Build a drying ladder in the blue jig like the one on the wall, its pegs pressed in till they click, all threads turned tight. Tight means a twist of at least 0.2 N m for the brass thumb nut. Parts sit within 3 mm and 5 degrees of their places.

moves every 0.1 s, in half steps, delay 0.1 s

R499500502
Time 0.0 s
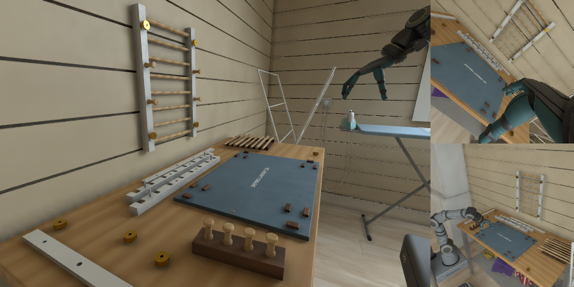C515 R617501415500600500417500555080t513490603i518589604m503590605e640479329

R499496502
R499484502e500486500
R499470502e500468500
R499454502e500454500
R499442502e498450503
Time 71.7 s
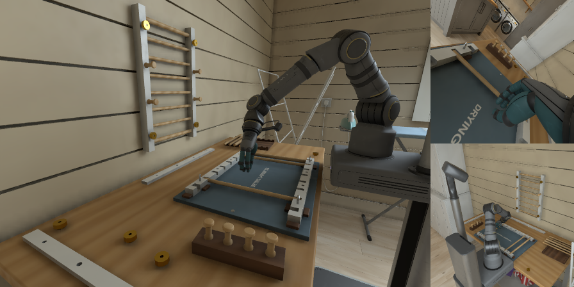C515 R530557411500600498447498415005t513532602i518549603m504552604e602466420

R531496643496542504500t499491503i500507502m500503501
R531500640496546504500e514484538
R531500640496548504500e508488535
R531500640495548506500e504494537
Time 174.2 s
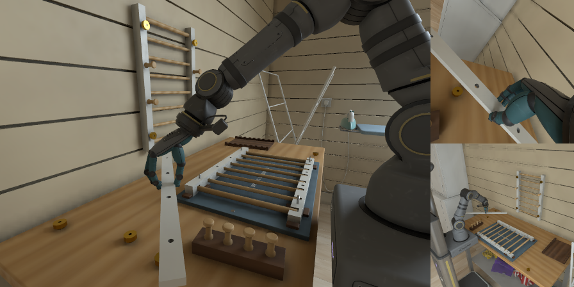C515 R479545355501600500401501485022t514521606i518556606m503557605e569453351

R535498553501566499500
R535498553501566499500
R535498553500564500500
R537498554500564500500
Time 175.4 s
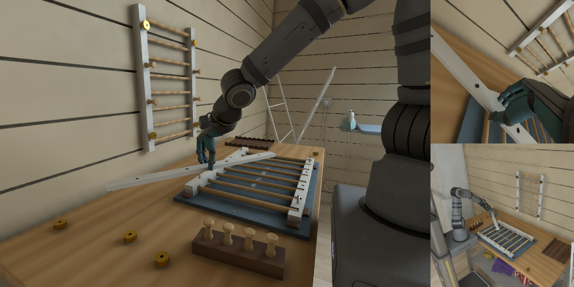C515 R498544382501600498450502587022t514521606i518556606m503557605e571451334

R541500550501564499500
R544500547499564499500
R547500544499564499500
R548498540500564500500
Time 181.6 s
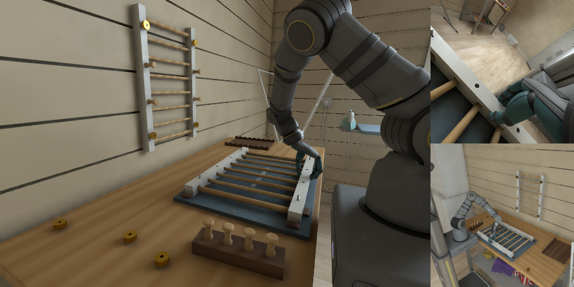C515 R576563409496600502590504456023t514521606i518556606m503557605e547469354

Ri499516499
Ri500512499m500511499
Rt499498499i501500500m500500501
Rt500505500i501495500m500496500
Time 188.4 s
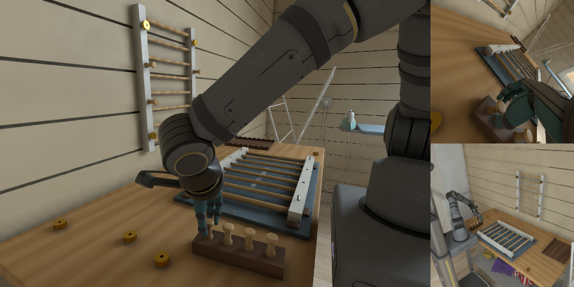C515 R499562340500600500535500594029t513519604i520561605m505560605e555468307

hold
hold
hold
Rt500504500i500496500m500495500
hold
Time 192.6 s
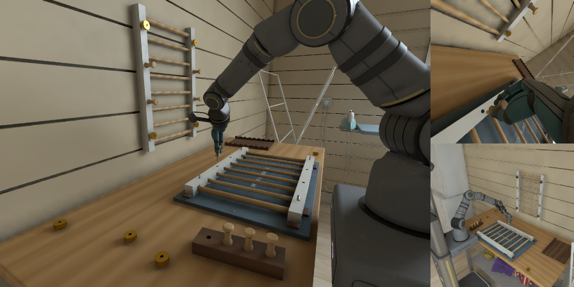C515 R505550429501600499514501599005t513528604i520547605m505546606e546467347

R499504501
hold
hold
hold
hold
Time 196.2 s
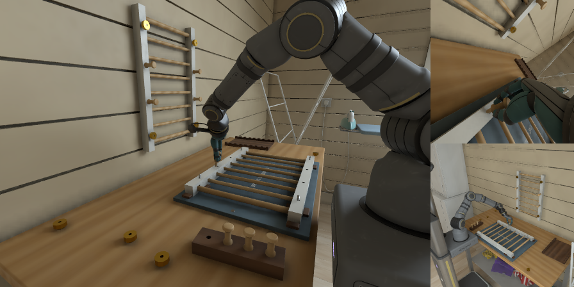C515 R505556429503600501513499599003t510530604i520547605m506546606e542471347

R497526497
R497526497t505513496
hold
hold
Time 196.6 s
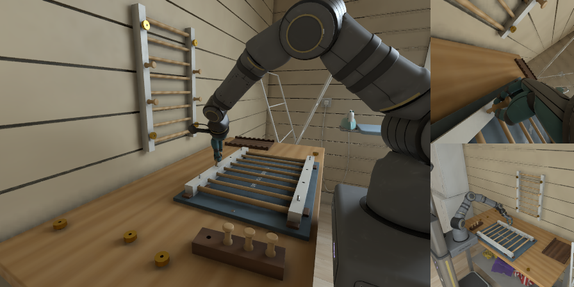C515 R505557430502600501514499599002t508532603i521547605m505547606e542472348

R497526497
R497528497
R497530497
R494528495
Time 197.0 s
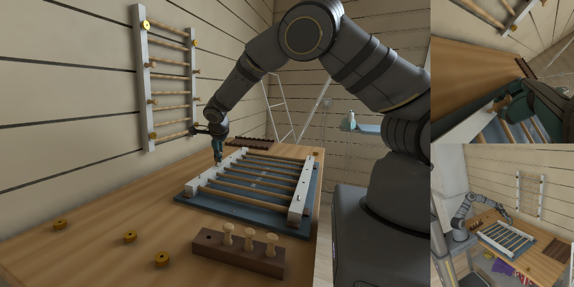C515 R505559430503600501514499599000t507536601i521546605m505544605e542472348

R499512499m500493497
hold
Rt502497503i501501502m500498501
hold
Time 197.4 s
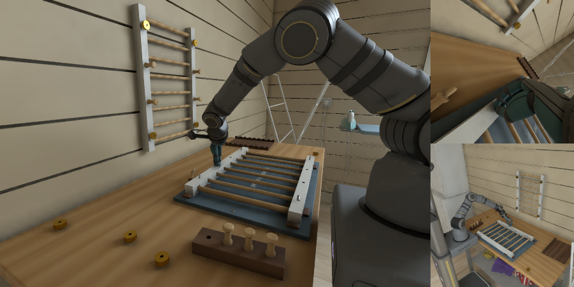C515 R504561429503600501513499599000t511537602i519541603m506544605e541474348

Rt502499502
Rt502501500m500498499
R499500501t502508497i499496498m500495497
Rt503514494i498493497m499492495
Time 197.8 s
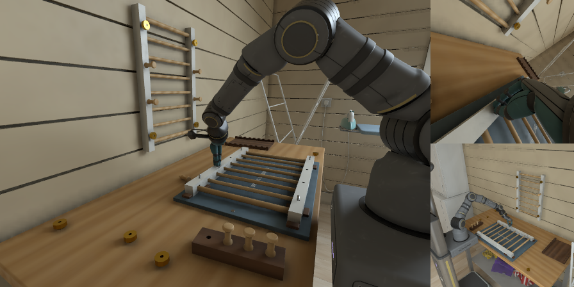C515 R504561429503600501513499599000t511535604i520542605m505543606e541474348

R500500503t503515493m499491495
Rt503514494
hold
Rt502512495m499492496
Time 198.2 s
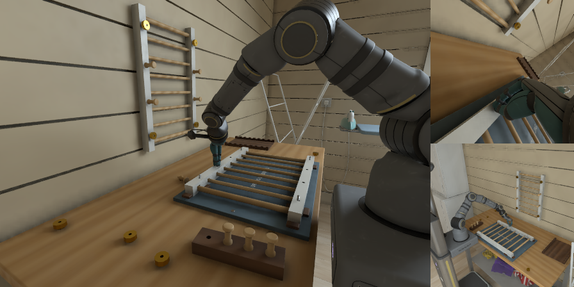C515 R504561429503600500513499599000t512539603i520541604m506542605e541474348

Rt502510495i498495498m498493496
R500498500t502501498i500503500m499501499
Rt501486501i501513502m500513501
Rt501479501i502517501m500519501
Rt500481502i501516501m500516501
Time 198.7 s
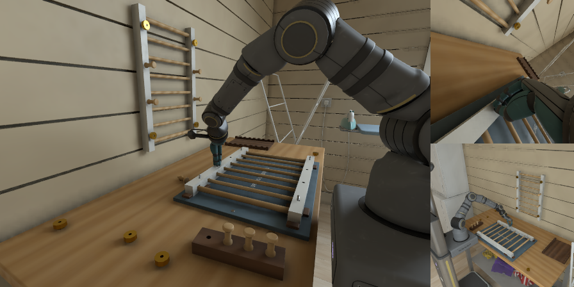C515 R504561429503600500513499599003t513533603i521548606m505549605e541473348

Ri500512500
Ri499506500
Rt500499500i498502499m501500499
hold
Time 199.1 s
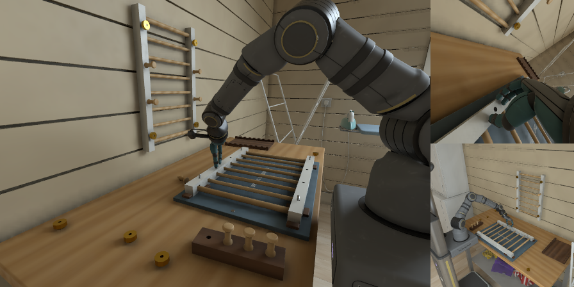C515 R504561429503600500513499599030t513518604i521561606m505561606e541473348

Ri499499500
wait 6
R501482501
R501462501
R501430501500500503500
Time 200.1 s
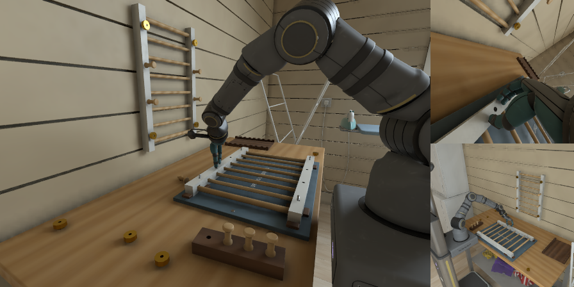C515 R504560429503600500513499599030t513518604i520561606m506561605e541473348

R503416500500500506500
R503444500
R504488501
R501512501499500501500
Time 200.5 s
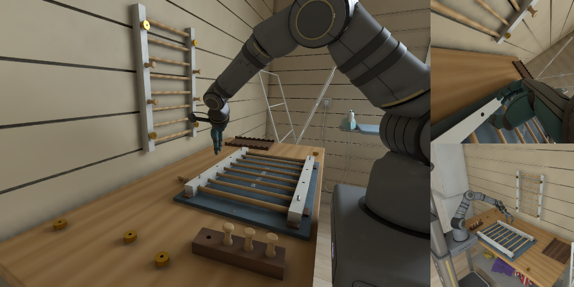C515 R505548429500600501513499599030t513518604i520561606m506561605e547467346

hold
hold
hold
hold
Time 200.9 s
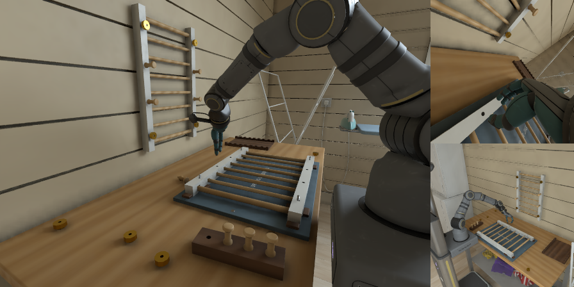C515 R505549429500600500513500599030t513518604i520561606m506561605e546467347

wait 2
Rt500499501i500502500
Rt499493501i499508501m499493497
Rt500483502i497519501m499482483
Rt500476500i496524499m499477467
Rt501478498i495520497m500484463
Rt500487497i498511497m500494477
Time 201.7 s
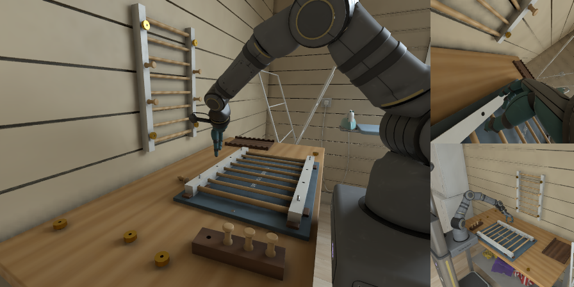C515 R505549429500600500513500599045t513503606i517578607m504543588e546467347

Ri497504498m501500490
Rm501500496
hold
R494496500t500509501i499496501
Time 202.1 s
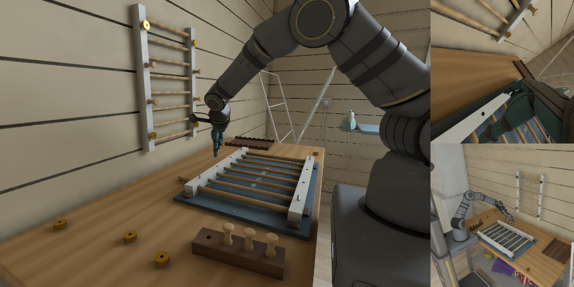C515 R505549429500600500513500599059t513490603i513587605m505537564e546467347

R486486498500498500500t500515501i499491500
R477482495500484494500t500515501i500489500
R470484491500462489500t500512500i500492499
R466490490501436484500t500512500i500491500
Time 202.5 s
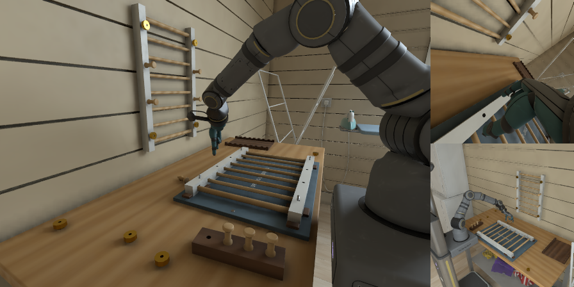C515 R503547429501600500510500599041t513503605i512577606m506537562e546467347

R464494491502416480500t500513500i500488500
R466496490506404479500t500511500i500488500
R466498487509400479500t500504500i500493500
R467498485514400480500t500504499i500496499
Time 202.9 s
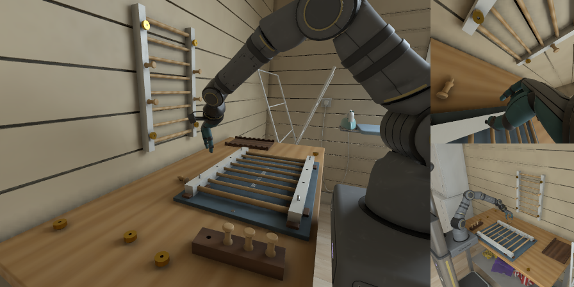C515 R496546427512599505463500593021t513516605i513564606m506537562e551464350

R467500485516400483500t500499500i500497500
R468502487519398485500t500501500i500496500
R468504487522398488500t500507499i501491499m500500498
R471506487522398491500t500502500i500498500m499500500
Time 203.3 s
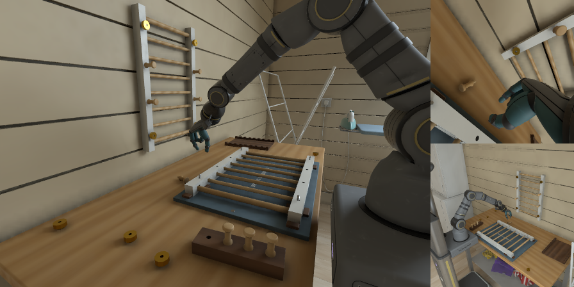C515 R490546424515596524415500552017t513518604i513560605m506537562e558461357

R471508487524398495500i500501500m500500501
R473512488524398501500m500500501
R474512489523398505500
R477514492520402511500t500499500
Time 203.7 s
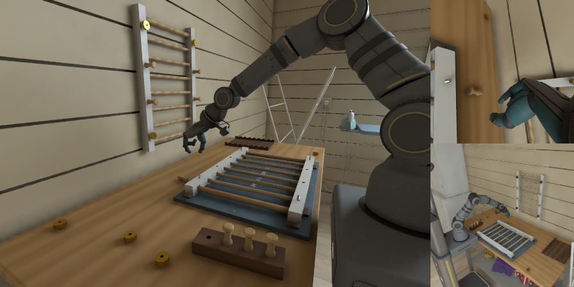C515 R484548422497590544401502490013t513521604i513557605m505536562e571465375

R480516495517410514500
R479536496513432512500
R473564494507458507500
R473582491503480503500
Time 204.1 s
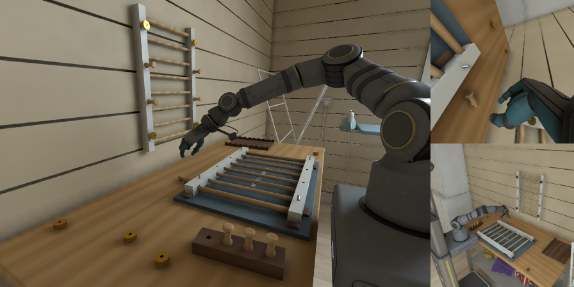C515 R479551421466583544421500438014t512520604i513558605m505536562e585485395

R481576491
R493554496
hold
R500508500
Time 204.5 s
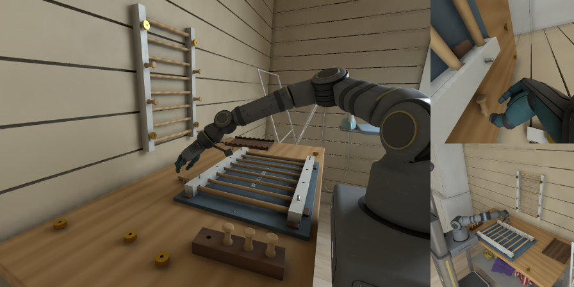C515 R476564420461582542427500432014t512520604i513558605m505536562e581496399

hold
hold
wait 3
R500510500
R501518499
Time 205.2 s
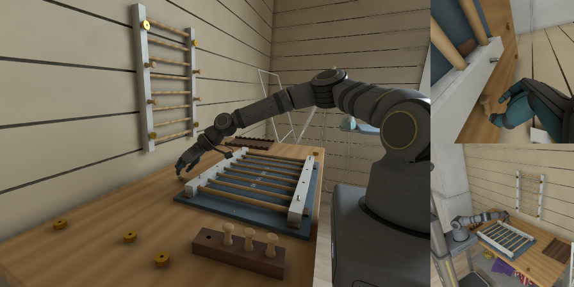C515 R476565420461582542427500432014t512520604i513558605m505536562e581497399

R501526499
R501524499
R500522500
R501514501
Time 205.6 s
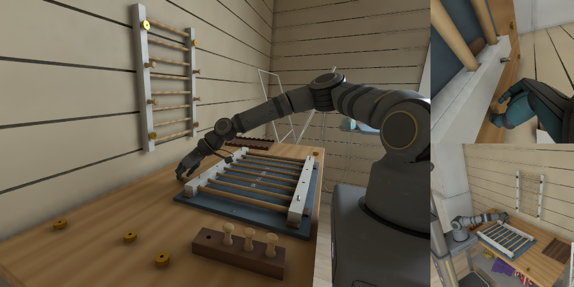C515 R476570420461582542427500432014t512520604i513558605m505536562e581499400

hold
R500502500
hold
hold
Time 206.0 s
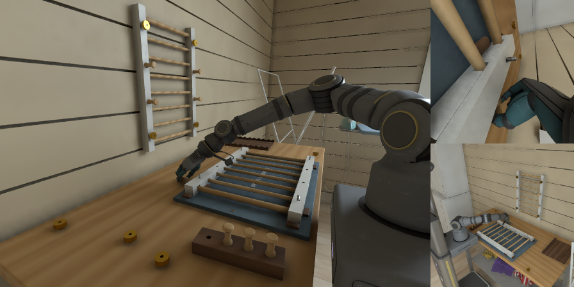C515 R476571420461582542427500432014t512520604i513558605m505536562e581500400

hold
Rt500503500i500498500
Rt500505500i500495500
hold
Rt500504500i500495500
Rt500504500i500495500
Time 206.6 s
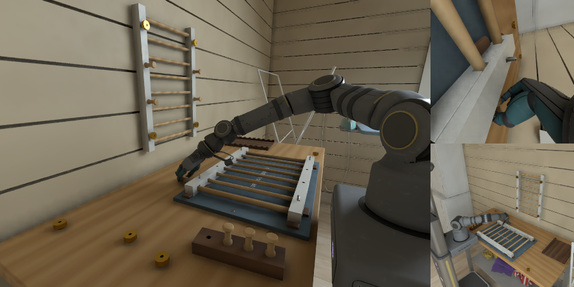C515 R476571420461582542427500432009t513524604i513554605m505536562e580500400

Rt500504500i500495500
Rt500504500i500495500
Rt500502500
Rt501503499i501496499
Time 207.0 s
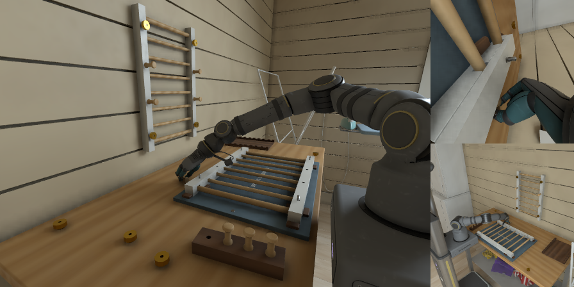C515 R476571420461582542427500432003t513527605i513550606m505536562e580500400

Rt501506498i501493497m500500497
hold
Rt500508498i501492498
Ri501493498m500500497
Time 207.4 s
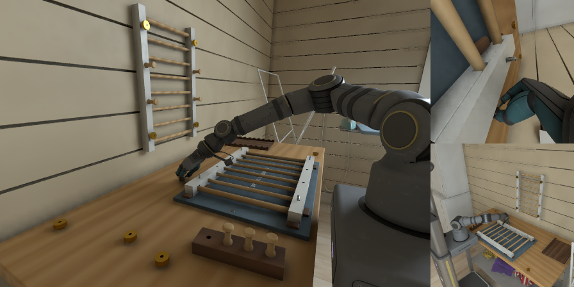C515 R476571420461582542427500432002t513528604i513548605m505537560e580500400

hold
Rt501508498m500500497
hold
hold
R500494500m500500498
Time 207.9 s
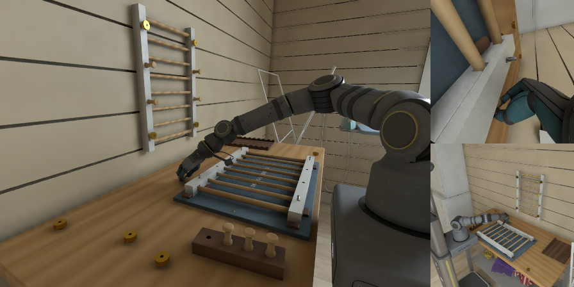C515 R476571420461582542427500432002t513528604i513548606m506537556e580500400

R501486501
R501468501
R506448503
R514426505499502499500
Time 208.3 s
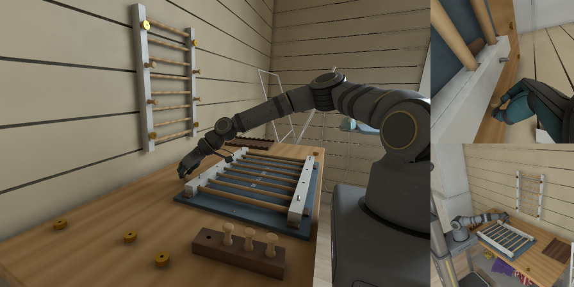C515 R476568420461582542427500432002t513528604i513549606m506537555e581499400

R524416509496506496500
R526428511483522486500
R524448512468540475500
R523466513454558467500
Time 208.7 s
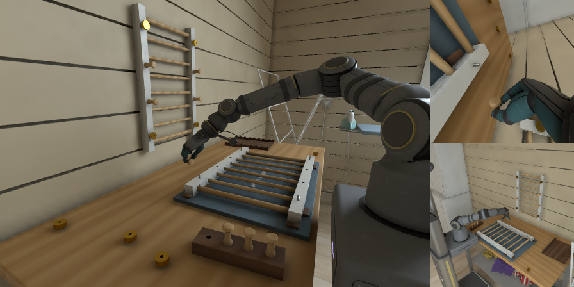C515 R481554422472588538419500441002t513528604i513549606m506537555e583486395

R525472518444568466500
R527478520435572469500
R532484522431572476500e484504499
R536492523429572485500
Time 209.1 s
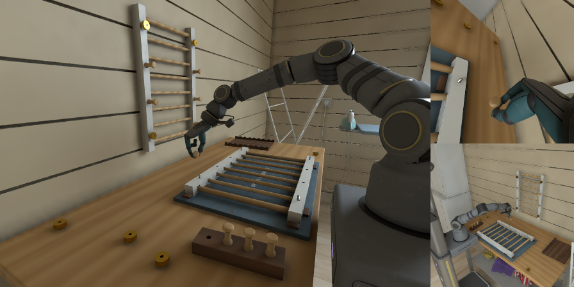C515 R486550424499599511403502476002t513528604i513549606m506537555e578481392

R540498524429574494500
R542502523429574502500
R545504523428572509500
R546506521430572519500
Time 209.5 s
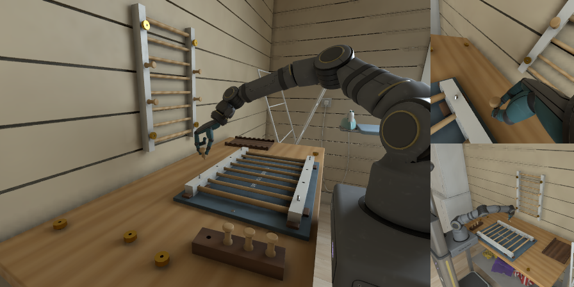C515 R493549426497594466402505522002t513528604i513549606m506537555e580483394

R547510520433570525500
R546510516444564527500
R544512514455552527500
R536516512472534518500
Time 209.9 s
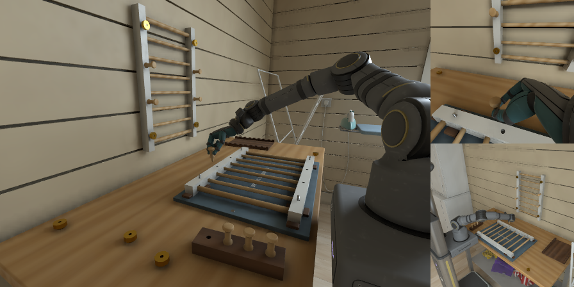C515 R501550429463571440419507559002t513528604i513549606m506537555e594487397

R529520511486516509500
R517516505
hold
hold
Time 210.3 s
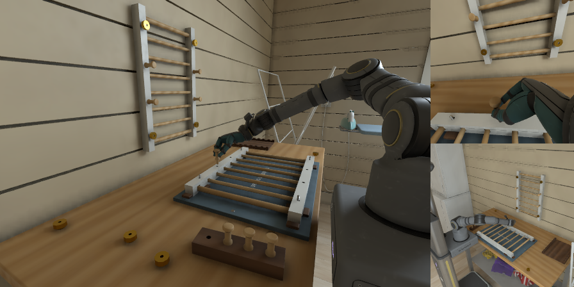C515 R506553431452562438426508566002t513528604i513549606m506537555e603491397

hold
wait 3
R499500499501500501500
R499500499504500507500
R499502499506500511500
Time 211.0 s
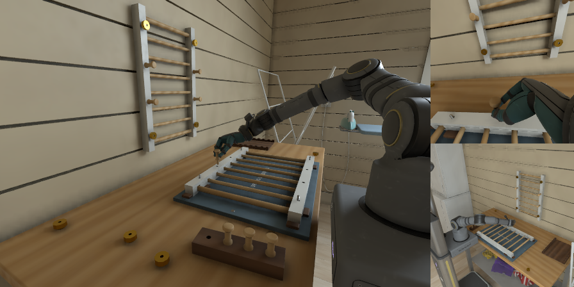C515 R506553430452563439425508566002t513528604i513549606m506537555e603491397

R500502500506502511500
R500502500506502508500
hold
R500502500
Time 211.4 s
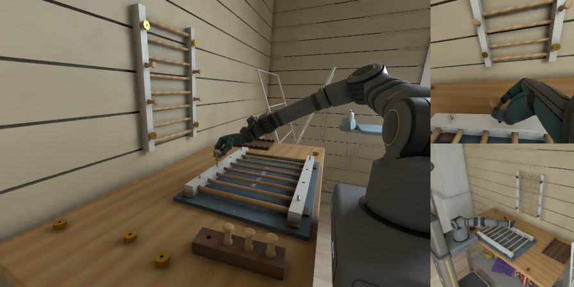C515 R506554431447562442426500567002t513528604i513549606m506537555e606494397

R499506499
R499510499
R499512499
hold
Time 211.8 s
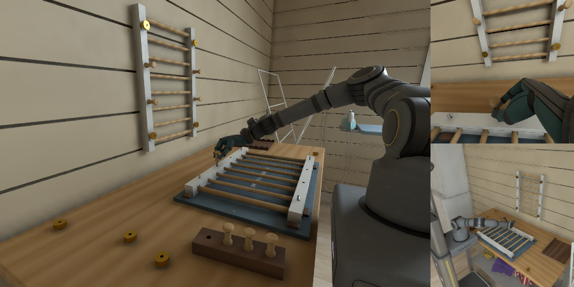C515 R506555430447562442426500567002t513528604i513549606m506537555e607495398

R499504501
hold
hold
hold
hold
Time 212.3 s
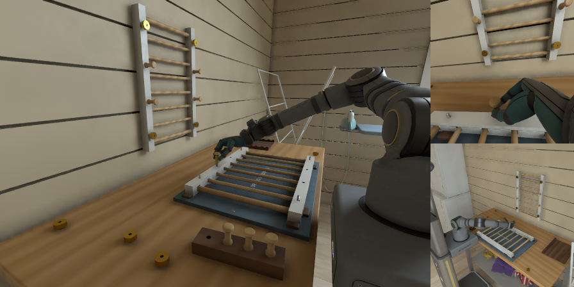C515 R505556431447562442426500567002t513528604i513549606m506537555e606495398

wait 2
R500502500500498500500
R501506499501498501500
R501508499
R500510500
R499510499
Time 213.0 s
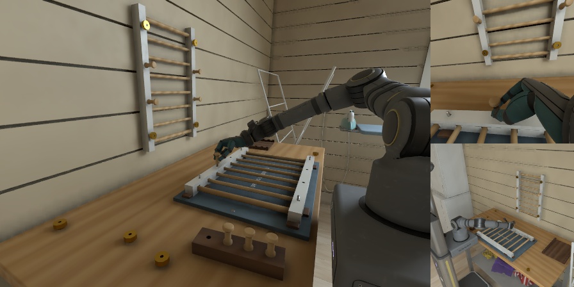C515 R506556430447562442425499566002t513528605i513548605m506537555e607496398

R499510499501500499500
R499508499
hold
hold
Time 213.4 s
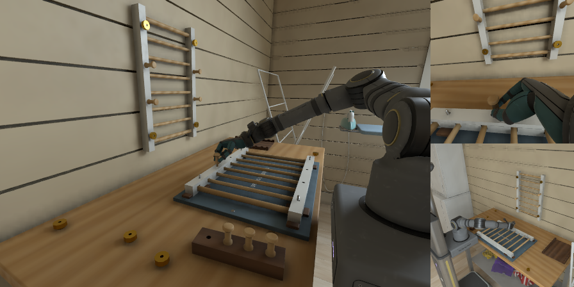C515 R506558430448562442425499566001t514528605i513548605m506537555e607497398

hold
Rt499502499m500501499
Rt500502499m500501500
Rt499498501i499503501m500500508
